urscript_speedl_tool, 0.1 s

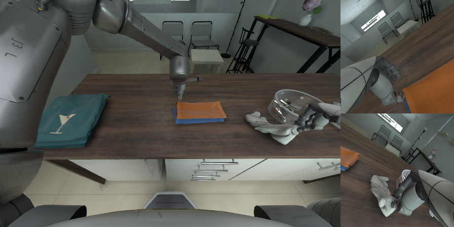R 517 376 265, 3 100 7, 29 -8 96, 2, tips 16 33 134, 25 50 134, 7 51 135, -11 51 132. L 54 426 512, 3 100 -3, 3 -3 -100, 42, tips 14 -22 134, 25 -80 135, 7 -80 135, -11 -80 131. Base. Head 0 49. Camera 1379, 0 75 66, 100 0 0

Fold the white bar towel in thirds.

speedl(in_tool([0.000, 0.000, 0.000, 0.00, 0.00, 0.00]), a=5) # right
rq_move(255) # right
set_thumb([0.000, 0.000, 0.000]) # right
set_index([0.000, 0.000, 0.000]) # right
set_middle([0.000, 0.000, 0.000]) # right
set_ring([0.000, 0.000, 0.000]) # right
speedl(in_tool([0.000, 0.000, 0.000, 0.00, 0.00, 0.00]), a=5) # left
rq_move(152) # left
set_thumb([0.000, 0.000, 0.000]) # left
set_index([0.000, 0.000, 0.000]) # left
set_middle([0.000, 0.000, 0.000]) # left
set_ring([0.000, 0.000, 0.000]) # left
set_base([0.000, 0.000, 0.00])
set_head([0.00, 0.00])
